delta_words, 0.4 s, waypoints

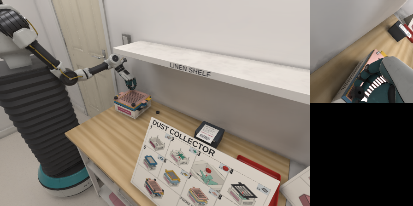R -183 531 1013, 0 100 0, 91 0 -42, 18, tips 14 32 123, 24 64 125, 6 65 125, -10 40 60, -21 40 53. Base. Camera 647, -1 55 83, 100 1 0

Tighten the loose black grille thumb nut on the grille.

R up 1 tipaway 0 open 8t500496500i500504500m500503500r500500501l500500501 B500500500
